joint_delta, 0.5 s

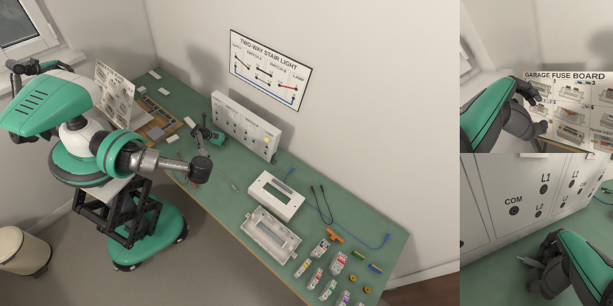R joints 58 65 -78 105 23 -72 135, 539 -352 7, 42 15 -90, 33 -94 0, 14, tips 17 26 106, 17 67 107, 6 43 74, -10 40 66, -21 39 60. L joints -21 47 84 137 92 -94 36, 290 406 344, 34 -39 -86, -92 -34 -20, 35, tips 15 -21 124, 24 -72 126, 6 -71 126, -10 -40 66, -21 -39 59. Torso joints 291. Base. Camera -281 -825 1146, 53 26 -80, 47 -89 2

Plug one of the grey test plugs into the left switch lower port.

R511488474479496514514499t500500500i500499500m500500500r500500500l501500500 L500501499500499501501500t500500500m500500500r500500500l500500500 B500500500
